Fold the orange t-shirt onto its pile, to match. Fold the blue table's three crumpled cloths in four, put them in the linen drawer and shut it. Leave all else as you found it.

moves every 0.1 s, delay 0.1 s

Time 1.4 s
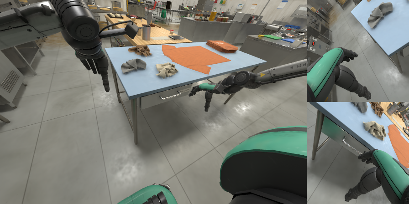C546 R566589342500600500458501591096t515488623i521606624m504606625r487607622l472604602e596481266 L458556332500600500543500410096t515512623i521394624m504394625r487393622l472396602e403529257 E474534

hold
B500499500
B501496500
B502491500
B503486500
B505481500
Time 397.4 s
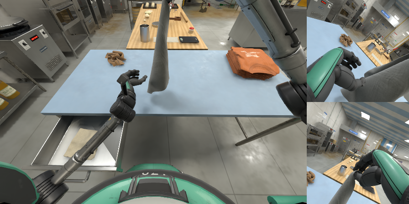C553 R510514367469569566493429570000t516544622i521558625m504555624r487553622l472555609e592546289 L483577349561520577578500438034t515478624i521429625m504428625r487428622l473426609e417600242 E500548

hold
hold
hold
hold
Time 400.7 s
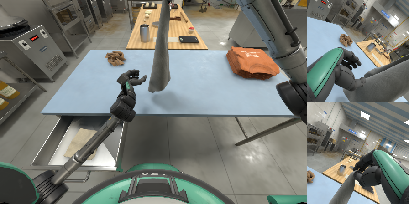C553 R510514367471569566494429571000t516544622i521558625m504555624r487553622l472555609e592545290 L483577349561520577578500438034t515478624i521429625m504428625r487428622l473426609e417600242 E500548

R502501499501506499500
R502500499501507498500
R502500499502508498500
R502500499503509498500
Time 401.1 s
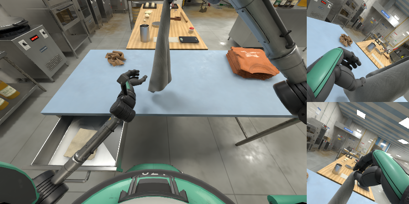C553 R511515367477568570498428570000t516544622i521558625m504555624r487553622l472555609e591545291 L483577349561520577578500438034t515478624i521429625m504428625r487428622l473426609e417600242 E500548

R503501499503511497500
R503501499503512497500
R503501499503512497500
R503501499503512497500
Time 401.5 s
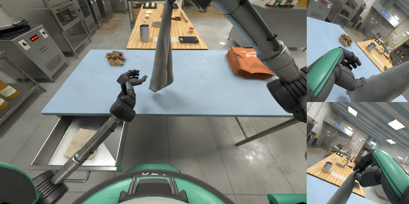C553 R513515367492565576507425565000t516544622i521558625m504555624r487553622l472555609e586545293 L483577349561520577578500438034t515478624i521429625m504428625r487428622l473426609e417600242 E500548

R504501499503513497500e489493507
R504501499503514497500
R504501499503514496500
R504501499503514496500
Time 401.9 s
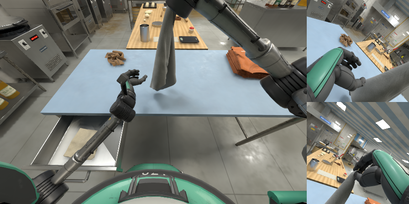C553 R515515366510562578516421560000t516544622i521558625m504555624r487553622l472555609e581542296 L483577349561520577578500438034t515478624i521429625m504428625r487428622l473426609e417600242 E500548

R504502499503514496500
R504501499503514497500
R504501499504514497500
R504501500503514497500
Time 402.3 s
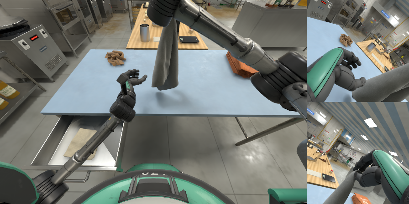C553 R518515366529557577523418552000t516544622i521558625m504555624r487553622l472555609e575540299 L483577349561520577578500438034t515478624i521429625m504428625r487428622l473426609e417600242 E500548

R503502500503513496500
R503501500503513496500
R504501500503512497500
R503501500503512498500
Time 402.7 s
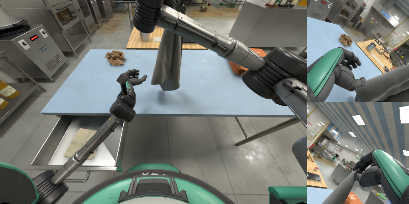C553 R520516366546551572528414543000t516544622i521558625m504555624r487553622l472555609e569539301 L483577349561520577578500438034t515478624i521429625m504428625r487428622l473426609e417600242 E500548

R503501500503511498500e483511502
R503501500502510497500e481522500
R503502500502508498500e483522499
R503501500502508498500e485516498
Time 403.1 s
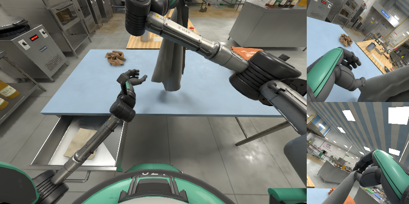C553 R522517366559547566531412535000t516544622i521558625m504555624r487553622l472555609e562545301 L483577349561520577578500438034t515478624i521429625m504428625r487428622l473426609e417600242 E500548

R502501500501507498500e488513498
R502500500501505498500
R501501500501503499500
R501499500501502500500e496503500
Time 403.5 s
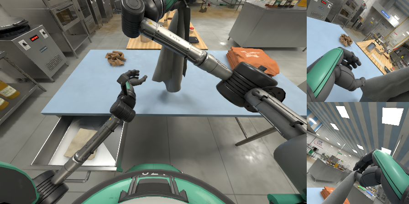C553 R523517366565544561532410531000t516544622i521558625m504555624r487553622l472555609e558548301 L483577349561520577578500438034t515478624i521429625m504428625r487428622l473426609e417600242 E500548

hold
R500500500
hold
hold
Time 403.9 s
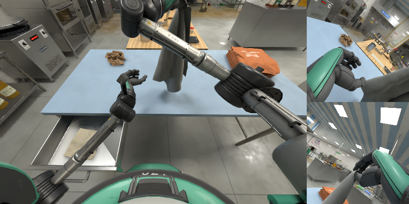C553 R523517366566544561533410530000t516544622i521558625m504555624r487553622l472555609e557549301 L483577349561520577578500438034t515478624i521429625m504428625r487428622l473426609e417600242 E500548

hold
hold
hold
hold
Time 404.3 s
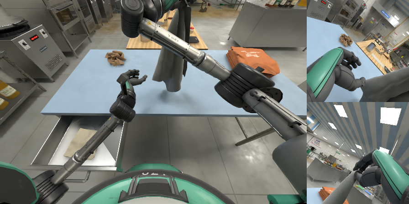C553 R523517366566544561533410530000t516544622i521558625m504555624r487553622l472555609e557549301 L483577349561520577578500438034t515478624i521429625m504428625r487428622l473426609e417600242 E500548

hold
hold
hold
hold
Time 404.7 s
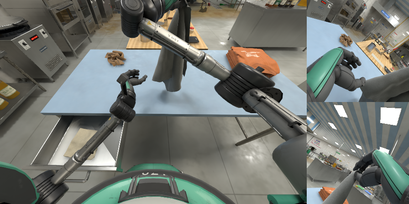C553 R523517366566544561533410530000t516544622i521558625m504555624r487553622l472555609e557549301 L483577349561520577578500438034t515478624i521429625m504428625r487428622l473426609e417600242 E500548

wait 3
R500499500500500499500
R500499500499500498500
R500499500498499497500
R499499499497498496500
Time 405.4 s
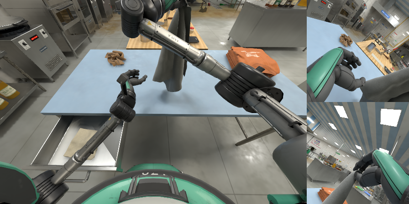C553 R523517366567543560530410531000t516544622i521558625m504555624r487553622l472555609e558549301 L483577349561520577578500438034t515478624i521429625m504428625r487428622l473426609e417600242 E500548

R499499499497497495500
R499499500496497494500
R499499500495497493500
R499499500494496492500
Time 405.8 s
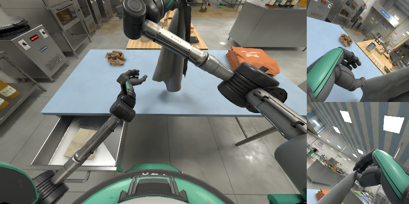C553 R523516366568541561521410538000t516544622i521558625m504555624r487553622l472555609e560549301 L483577349561520577578500438034t515478624i521429625m504428625r487428622l473426609e417600242 E500548

R498499500493495491500
R498499499493495490500e508503498
R499499499492495489500e506507497
R499498500492494488500
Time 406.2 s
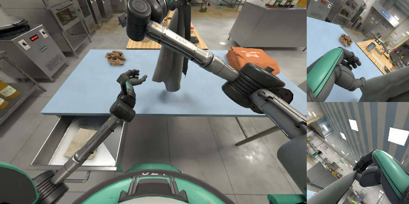C553 R522516366569538561507412547000t516544622i521558625m504555624r487553622l472555609e563549300 L483577349561520577578500438034t515478624i521429625m504428625r487428622l473426609e417600242 E500548

R498498500492494488500
R498499500491494487500
R498498500491494487500
R499498500491493487500
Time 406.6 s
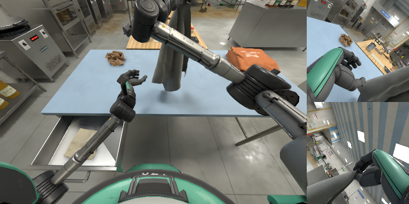C553 R521515366571533563484421559000t516544622i521558625m504555624r487553622l472555609e567549299 L483577349561520577578500438034t515478624i521429625m504428625r487428622l473426609e417600242 E500548

R498498499490493487500
R498498499490493486500
R498498499490493486500
R499498500490493486500
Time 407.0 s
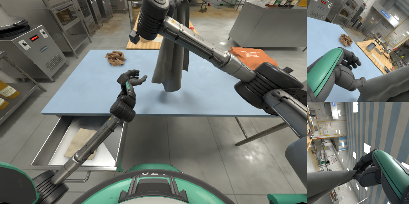C553 R521515366570528565463436567000t516544622i521558625m504555624r487553622l472555609e572547299 L483577349561520577578500438034t515478624i521429625m504428625r487428622l473426609e417600242 E500548

R498498500491493487500
R498498500491494487500
R498498499491494487500
R499498499491494487500e509489499
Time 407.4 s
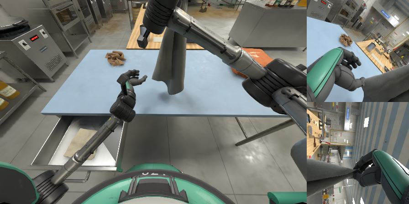C553 R520514366569523568446455571000t516544622i521558625m504555624r487553622l472555609e575544298 L483577349561520577578500438034t515478624i521429625m504428625r487428622l473426609e417600242 E500548

R499498499491494488500
R499498499491494488500
R499498500492494489500
R499498500493495490500
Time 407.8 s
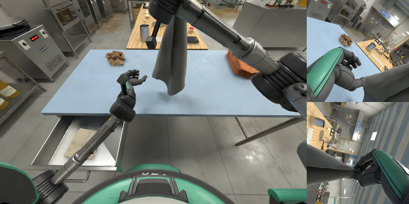C553 R519513366567520571433475570000t516544622i521558625m504555624r487553622l472555609e578540298 L483577349561520577578500438034t515478624i521429625m504428625r487428622l473426609e417600242 E500548

R499498499493495491500
R499498499493496491500
R499498500494496492500
R499499500495497493500
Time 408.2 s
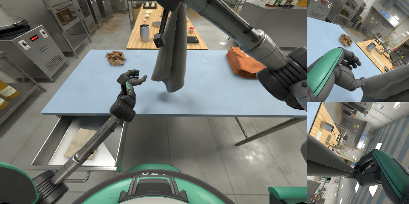C553 R519512366566518573427489568000t516544622i521558625m504555624r487553622l472555609e579538298 L483577349561520577578500438034t515478624i521429625m504428625r487428622l473426609e417600242 E500548

R500500500496497495500
R500499500497498496500
R500499500498499497500
R499499499498499498500
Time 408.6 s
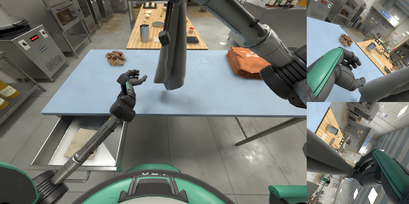C553 R518512366564518575424499565000t516544622i521558625m504555624r487553622l472555609e579536298 L483577349561520577578500438034t515478624i521429625m504428625r487428622l473426609e417600242 E500548

hold
hold
hold
hold
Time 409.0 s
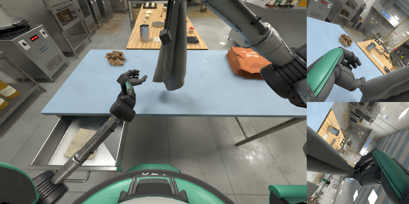C553 R518512366564518575424500565000t516544622i521558625m504555624r487553622l472555609e579536298 L483577349561520577578500438034t515478624i521429625m504428625r487428622l473426609e417600242 E500548

hold
hold
hold
hold
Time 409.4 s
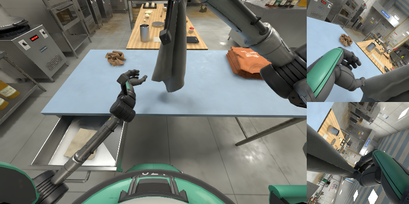C553 R518512366564518575424500565000t516544622i521558625m504555624r487553622l472555609e579536298 L483577349561520577578500438034t515478624i521429625m504428625r487428622l473426609e417600242 E500548

hold
hold
hold
hold
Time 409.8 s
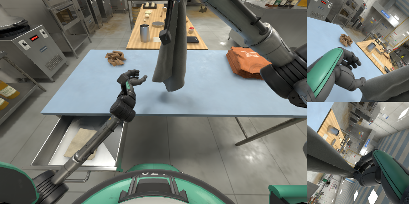C553 R518512366564518575424500565000t516544622i521558625m504555624r487553622l472555609e579536298 L483577349561520577578500438034t515478624i521429625m504428625r487428622l473426609e417600242 E500548

hold
hold
hold
hold
